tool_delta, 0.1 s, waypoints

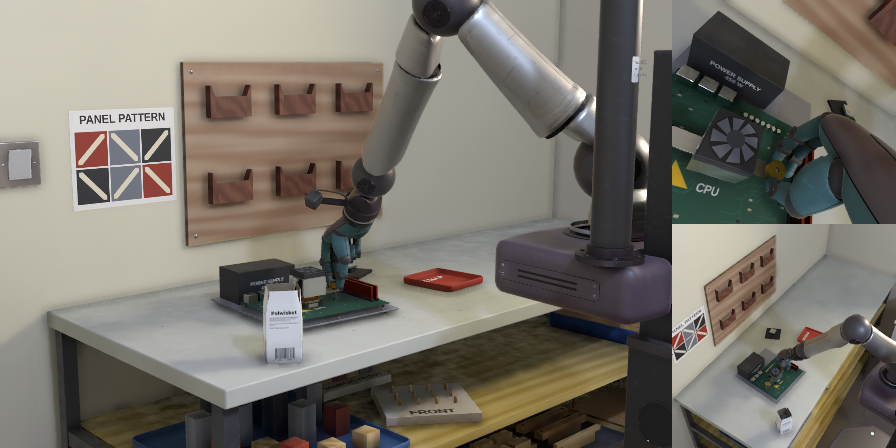R 3 389 1656, 1 100 0, -43 0 90, 11, tips 19 34 124, 24 63 125, 6 56 123, -10 41 57, -22 41 52. Base. Camera 445, 0 17 99, 100 0 0

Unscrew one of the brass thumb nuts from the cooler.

R502499500500500469489t497522491i497483495m500499499r500501499l501499501 B499500500
